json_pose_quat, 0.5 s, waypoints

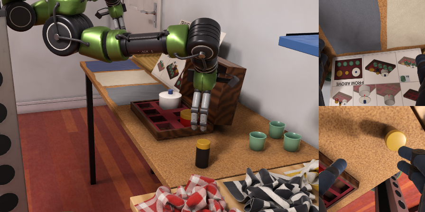R 331 -432 896, 1 0 -100, -78 -62 -1, 75, tips 0 -46 145, 12 45 147, -12 45 147. L 470 217 998, 22 -13 -97, 50 87 0, 126, tips 0 75 145, 12 -74 147, -12 -74 147. Base. Camera -286 -1079 1263, 55 75 -35, 81 -58 3
{"right": {"position": [0.331, -0.432, 0.896], "rotation": [0.003, -0.901, 0.434, -0.001], "gripper": 0.075, "thumb": [0.000, -0.046, 0.145], "index": [0.012, 0.045, 0.147], "middle": [-0.012, 0.045, 0.147]}, "left": {"position": [0.470, 0.217, 0.998], "rotation": [0.126, 0.255, 0.958, -0.034], "gripper": 0.126, "thumb": [0.000, 0.075, 0.145], "index": [0.012, -0.074, 0.147], "middle": [-0.012, -0.074, 0.147]}, "base": [0.000, 0.000, 0.000]}

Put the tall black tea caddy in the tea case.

{"right": {"position": [0.307, -0.470, 0.884], "rotation": [-0.001, -0.897, 0.442, 0.001], "thumb": [0.000, -0.047, 0.145], "index": [0.012, 0.046, 0.147], "middle": [-0.012, 0.046, 0.147]}}
